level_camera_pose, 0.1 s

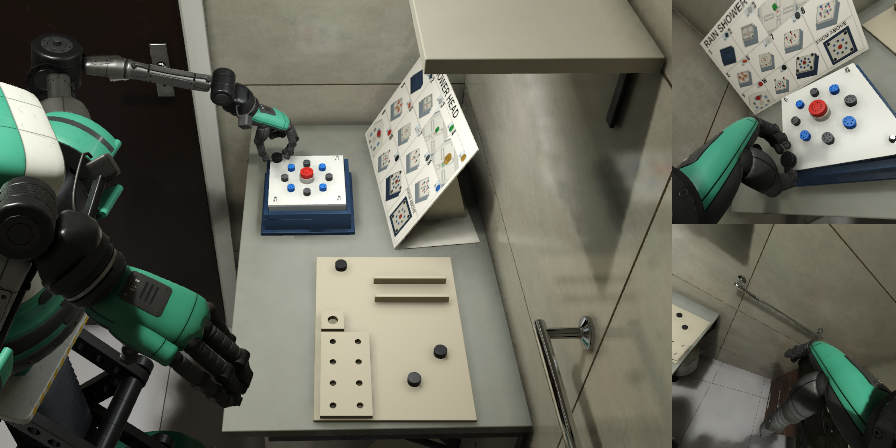R -146 607 435, 0 100 0, 98 0 -19, 96, tips 15 -12 123, 21 106 124, 4 106 125, -13 107 122, -28 104 102. L -130 1058 1346, -1 100 0, -94 -1 -35, 33, tips 15 -23 124, 24 -70 126, 6 -71 125, -10 -40 66, -21 -39 60. Base. Camera 1154, 1 69 72, 100 -1 0
R464652359500600500598500481096t500500500i500500500m500500500r500500500l500500500 L468765586499600500406499465033t500500500i500500500m500500500r500500500l500500500 B500500500

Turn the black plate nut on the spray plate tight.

L468764586499600501425500434033m500501500
